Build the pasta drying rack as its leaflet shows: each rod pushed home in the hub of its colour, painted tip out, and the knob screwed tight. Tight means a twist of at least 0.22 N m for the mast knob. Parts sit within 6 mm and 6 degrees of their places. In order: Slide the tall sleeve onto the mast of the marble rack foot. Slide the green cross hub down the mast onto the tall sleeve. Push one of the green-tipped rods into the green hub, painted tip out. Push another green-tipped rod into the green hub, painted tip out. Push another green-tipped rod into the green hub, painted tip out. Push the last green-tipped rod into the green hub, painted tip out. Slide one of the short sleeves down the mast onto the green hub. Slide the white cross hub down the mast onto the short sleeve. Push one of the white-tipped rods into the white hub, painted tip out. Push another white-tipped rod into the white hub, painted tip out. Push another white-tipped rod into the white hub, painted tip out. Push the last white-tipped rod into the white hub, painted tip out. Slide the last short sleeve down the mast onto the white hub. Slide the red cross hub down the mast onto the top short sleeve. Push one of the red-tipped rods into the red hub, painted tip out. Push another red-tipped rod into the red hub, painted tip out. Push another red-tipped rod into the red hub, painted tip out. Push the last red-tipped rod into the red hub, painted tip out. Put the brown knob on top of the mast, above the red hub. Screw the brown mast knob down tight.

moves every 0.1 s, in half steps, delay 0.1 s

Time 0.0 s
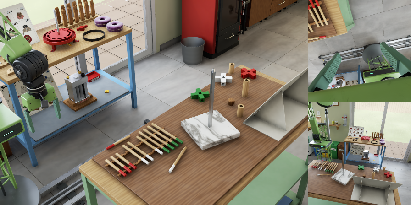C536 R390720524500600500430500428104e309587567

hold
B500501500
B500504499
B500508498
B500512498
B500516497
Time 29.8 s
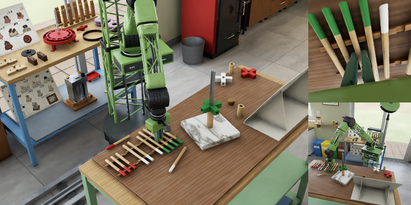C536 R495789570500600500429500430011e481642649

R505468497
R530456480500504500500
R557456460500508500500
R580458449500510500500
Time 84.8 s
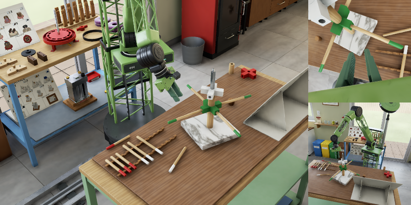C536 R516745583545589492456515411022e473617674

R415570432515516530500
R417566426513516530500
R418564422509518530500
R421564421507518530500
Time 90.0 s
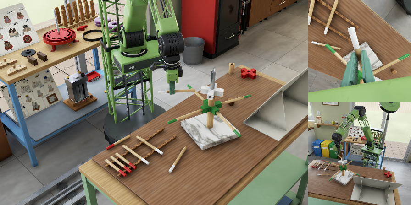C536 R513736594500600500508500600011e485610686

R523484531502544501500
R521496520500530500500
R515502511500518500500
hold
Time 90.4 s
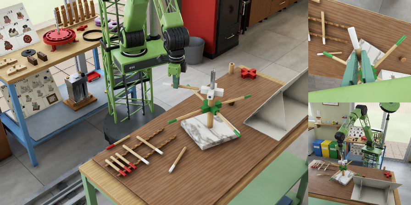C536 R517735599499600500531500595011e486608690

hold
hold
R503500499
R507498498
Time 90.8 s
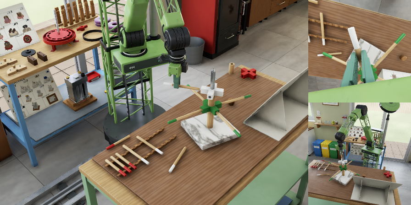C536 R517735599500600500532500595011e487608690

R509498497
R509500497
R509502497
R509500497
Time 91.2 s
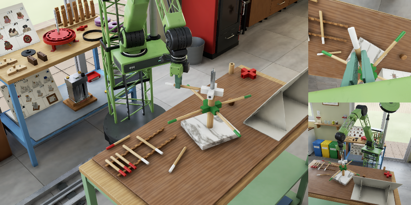C536 R519735598500600500532500595011e488608690

R510500495
R509500497
R509500497
R509498497
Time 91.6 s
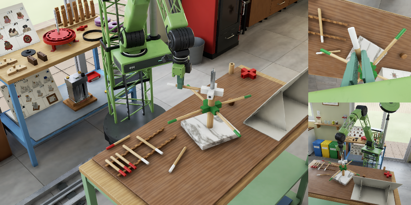C536 R522734597500600500532500595011e489609689

R509500497
R509500497
R509498497
R509500497
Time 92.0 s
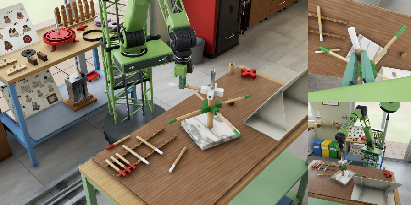C536 R523734597500600500532500595011e490610688

R509500497
R509500497
R511500497
R511500497
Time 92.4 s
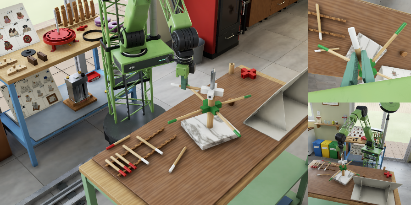C536 R526734596500600500532500595011e491610688

R508500496
R500500500
hold
hold
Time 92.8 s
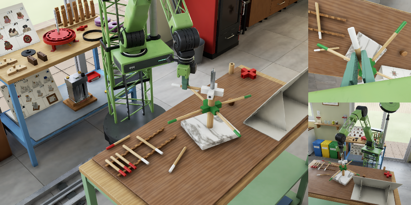C536 R526734596499600500532500595011e492611687

hold
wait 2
R500500500500500500515
R501500498500500500510
hold
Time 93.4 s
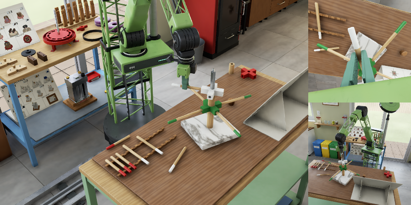C536 R526734596500600500532500595018e492611687

R500500500
hold
R500486500
R498472499
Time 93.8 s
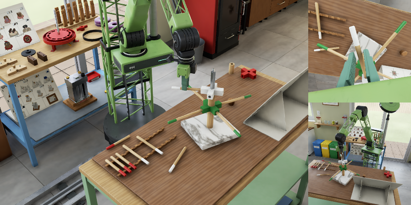C536 R526733596500600500532500595021e492610688

R473466487500506500500
R441476468500514500500
R423510447500520500500
R422548436500522500497
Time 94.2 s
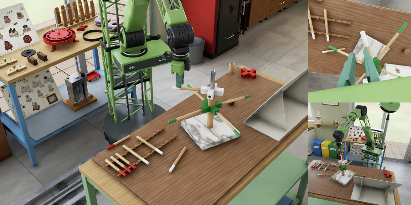C536 R518729591500600500539500592021e488609688

R426578431500524500500
R427586434500524500500
R429590441498524499500
R432594444498522499500
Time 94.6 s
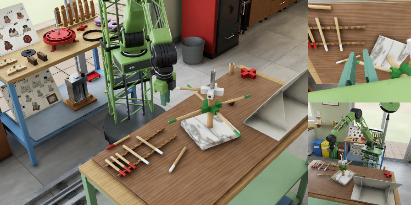C536 R500748575500600500556500583018e480621670

R434596451498522499500
R437600456500520500500
R444590465499518502500
R456578473497514501500
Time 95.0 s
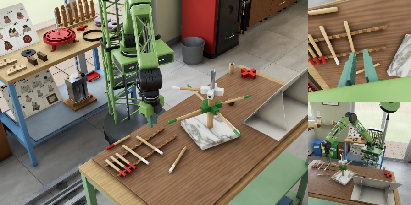C536 R488766566500600501567499574018e475631658

R473556485498508499500
R484536492500504500500
R492518497
hold
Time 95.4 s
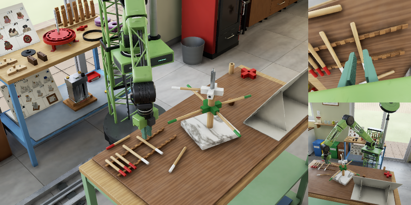C536 R482777563500600500571500570018e472639650

hold
R503514499
R503532499
R503542499
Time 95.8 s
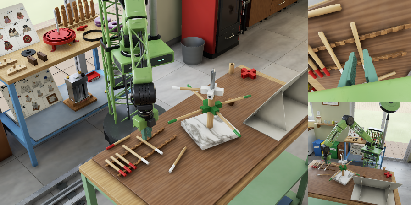C536 R482781563500600500571500570018e472641649

R502542501
R502534501
R500524500
R500512500
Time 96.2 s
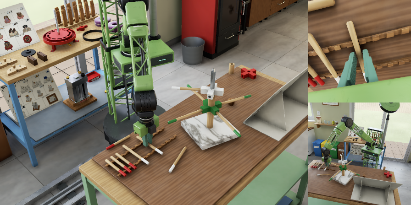C536 R483788563500600500571500570018e473644646

R500506500
hold
R500500500498500499482
hold
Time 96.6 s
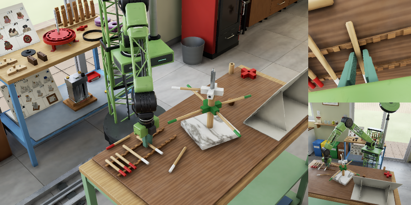C536 R483789563500600500571500570015e473645646

R500500500500500500500
hold
hold
hold
R500482500
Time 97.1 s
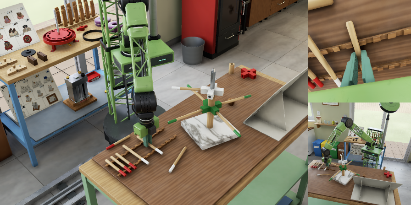C536 R483789563500600500571500570011e473645646

R501462498
R507430492
R518406485500498500500
R535390482500496500500
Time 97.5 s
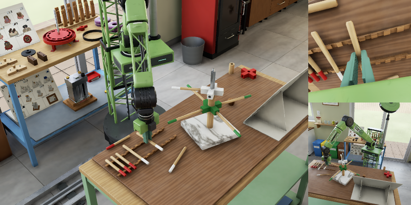C536 R483781562500600500571500570011e473641649

R552390482500494500500
R571396482502492501500
R586404482500490500500
R597418486500488500500
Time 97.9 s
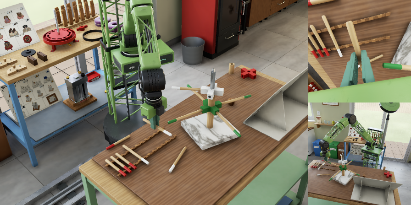C536 R497754558500600500567500574011e480633657

R604428490500488500500
R613438495500488500500
R618446501501486498500
R620454506501486498500
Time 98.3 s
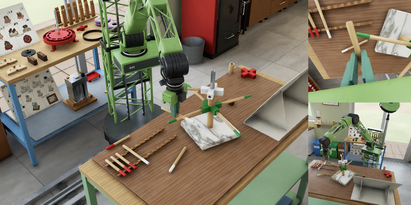C536 R520739556500600500560500580011e492633660

R621462509500486500500
R625468516500484500500
R625474523500484500500
R625480529501484498500
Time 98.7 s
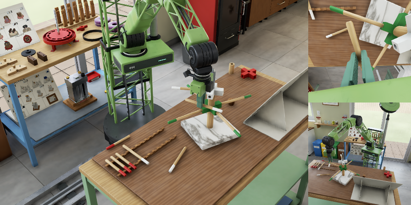C536 R543731558500600500552500586011e503635661

R624488533499484497500
R622496538498484499500
R616504545500486500500
R594516548501486498500
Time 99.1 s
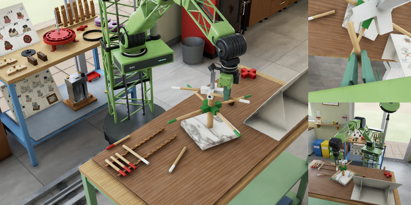C536 R573728567500600499540501592011e521639666

R565524547501488498500
R529524535
R501522522500498500500
R491510510500498500500
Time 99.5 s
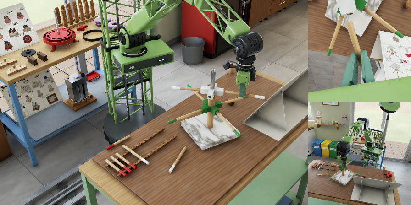C536 R585733575501600500534500594011e525638670

hold
hold
hold
hold
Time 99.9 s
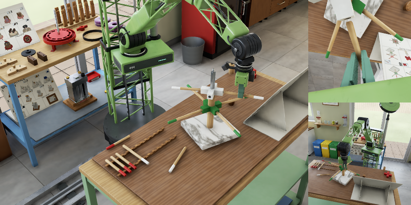C536 R584734576501600500533500594011e525638670

hold
R496500499
R493500502
R491500503
R491500503
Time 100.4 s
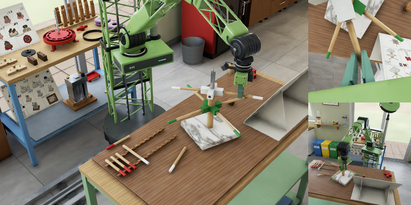C536 R583734576501600500533500594011e525637670

R491502503
R491502503
R490500505
R491502503
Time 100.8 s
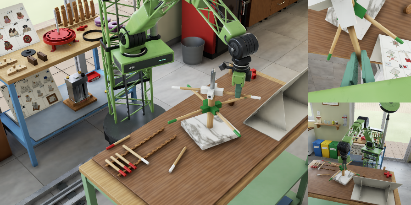C536 R581734577501600500533500594011e523636671

R491502503
R491502503
R490500505
R491500503
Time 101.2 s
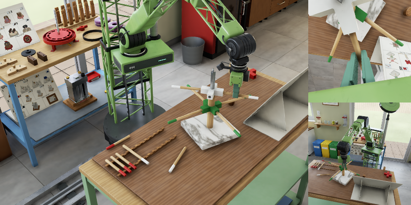C536 R579735578501600500533500594011e522635671

R491500503
R489500503
R489500503
R491502503
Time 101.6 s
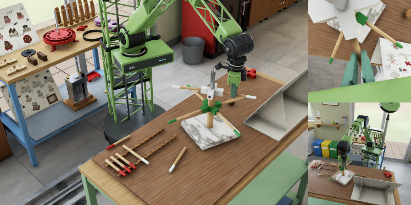C536 R576735578501600499533500594011e520633672

R492500504
R495500503
R496500501
R500500500
hold
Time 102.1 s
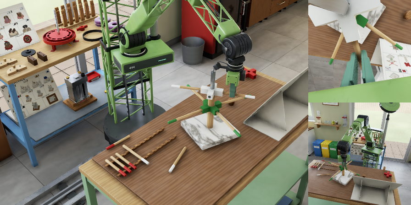C536 R576735579501600499533500594011e520632673

hold
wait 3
R498500499500500500514
R498500499500500500510
hold
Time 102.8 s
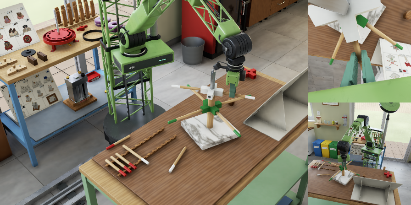C536 R575735579501600499533500594021e520632672

hold
R500492500
R500478500
R490468484500490500500
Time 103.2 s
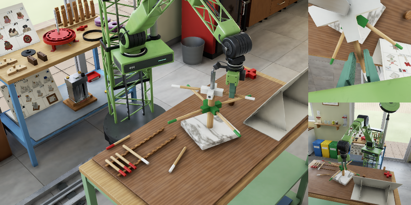C536 R576733579501600499533500594021e520632673

R474468458500472500500
R451486433500454500500
R430508424500444500500
R418528422500440500500
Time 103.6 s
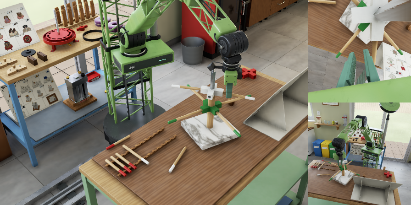C536 R568729568501600500508500600021e516634669

R415542426500440500500
R417554432499444502497
R415558438499446502500
R416564443500448500500
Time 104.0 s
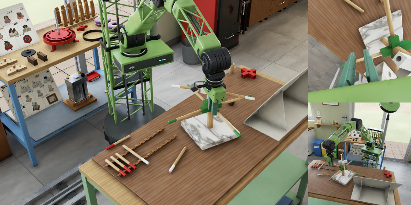C536 R550739553500600500465500594018e508642657

R417568445500450500500
R420574450498450499500
R420578456498452499500
R420580463499456502500
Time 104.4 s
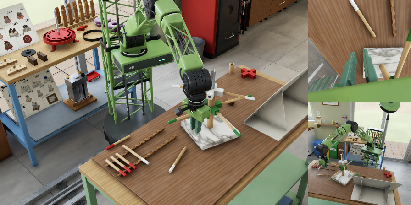C536 R529756540501600500430500571018e497653644

R427584467499458502500
R437580475500464500500
R449572483500474500500
R466556489500482500500
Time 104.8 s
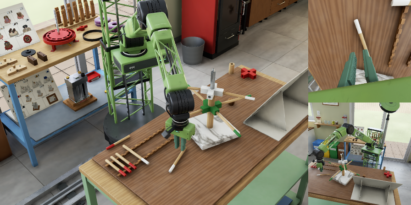C536 R516771535500600501414500551018e492660638

R483536494500490500500
R492520497
R496508499497498501500
hold
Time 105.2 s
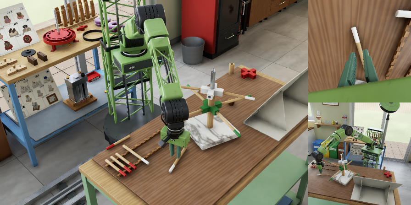C536 R513779534500600501411500546018e490665635

R499498502500500500500
hold
R500500500
R502506501
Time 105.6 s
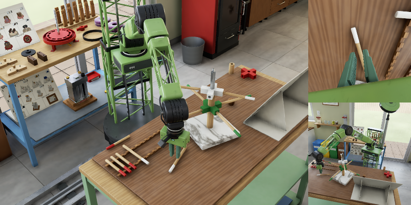C536 R512779534500600500411500545018e490664635

R502522501
R500536500
R500544500
R500540500
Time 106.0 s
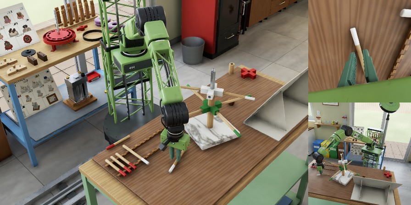C536 R513785534500600500411500545018e490667633

R502530501
R502518501
hold
hold
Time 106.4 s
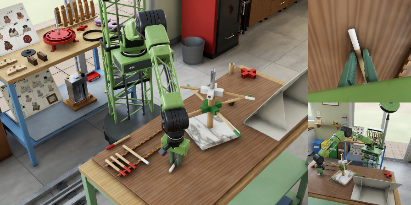C536 R513790534500600500411500545018e491670632

R500498500500500500482
hold
hold
hold
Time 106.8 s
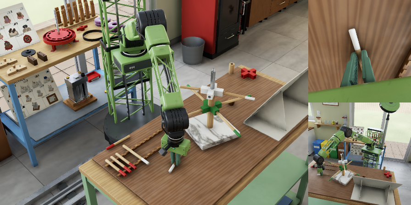C536 R513790534500600500411500545011e491670632

hold
hold
R500486500
R502466501
R515436501500498500500
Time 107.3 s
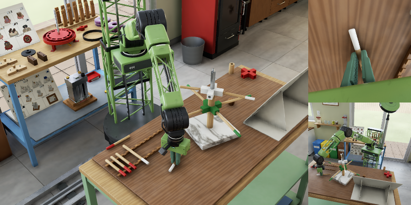C536 R513786534500600500411500545011e490668633

R530414504500496500500
R546400509500494500500
R553392513500492500500
R555392518500492500500
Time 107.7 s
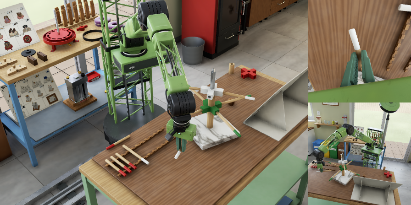C536 R522766536500600500409500541011e494659639

R558392523500492500500
R559396530502492501500
R556402533502492501500
R549418535501492498500
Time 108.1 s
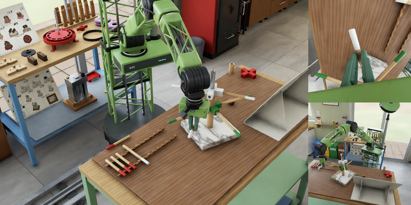C536 R534743542499600500407499536011e500650648

R541438535501494498500
R530468529
R520488523
R506498513
